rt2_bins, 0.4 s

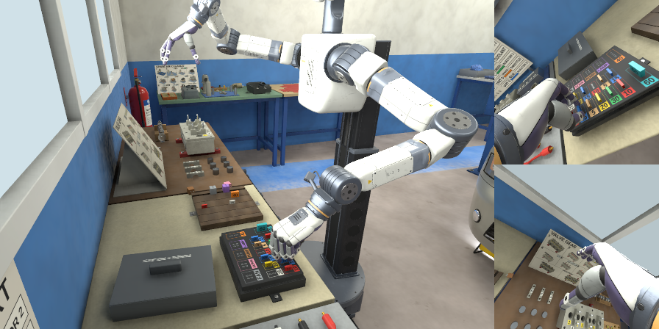R 594 -65 1262, 0 0 -100, 100 0 0, 96, tips 15 -12 123, 21 106 124, 4 106 125, -13 107 122, -28 104 102. L 380 568 856, 7 1 -100, -99 -11 -7, 4, tips 16 -34 123, 16 -61 125, 7 -45 62, -10 -43 56, -22 -41 51. Base. Camera 579 1133 1352, -17 -90 -39, -98 19 0

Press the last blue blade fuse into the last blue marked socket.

0 128 128 128 128 128 128 0 128 128 128 128 128 128 128 128 128 128 128 128 128 128 128 124 127 127 131 106 128 255 128 128 128 128 128 128 128 128 128 128 128 128 128 128 128 128 128 128
